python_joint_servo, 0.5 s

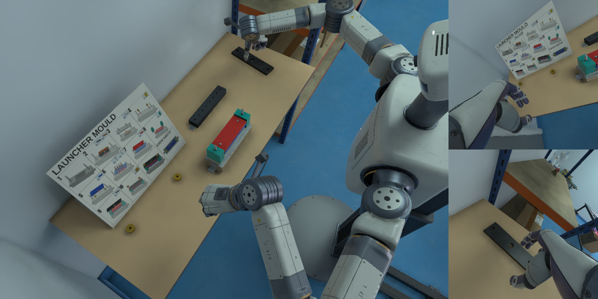R joints 89 49 -98 76 63 -99 127, 611 -437 110, 6 5 -100, -16 -99 -6, 70, tips 15 4 125, 24 89 126, 7 89 126, -10 40 66, -21 40 59. L joints 73 81 -56 133 69 -84 55, 449 319 244, -1 0 -100, -100 -9 1, 23, tips 14 -28 125, 24 -65 125, 6 -66 126, -10 -40 66, -22 -39 60. Torso joints 665. Base. Camera 324 591 1045, 19 -48 -86, -93 -37 0
right.servo_j([1.548, 0.847, -1.707, 1.320, 1.095, -1.736, 2.217])
right.gripper.move(0.070)
right.move_thumb(0.015, 0.004, 0.125)
right.move_index(0.024, 0.089, 0.126)
right.move_middle(0.007, 0.089, 0.126)
right.move_ring(-0.010, 0.040, 0.066)
right.move_little(-0.021, 0.040, 0.059)
left.servo_j([1.273, 1.407, -0.973, 2.315, 1.213, -1.465, 0.963])
left.gripper.move(0.023)
left.move_thumb(0.014, -0.028, 0.125)
left.move_index(0.024, -0.065, 0.125)
left.move_middle(0.006, -0.066, 0.126)
left.move_ring(-0.010, -0.040, 0.066)
left.move_little(-0.022, -0.039, 0.060)
torso.move(0.665)
base.move(0.000, 0.000, 0.000)

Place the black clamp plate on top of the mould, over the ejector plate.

right.servo_j([1.453, 0.750, -1.707, 0.967, 1.088, -1.706, 2.162])
right.move_middle(0.007, 0.090, 0.126)
right.move_little(-0.021, 0.040, 0.060)
left.servo_j([1.273, 1.406, -0.973, 2.315, 1.213, -1.467, 0.963])
left.move_thumb(0.015, -0.027, 0.124)
left.move_middle(0.006, -0.066, 0.125)
left.move_little(-0.021, -0.039, 0.059)
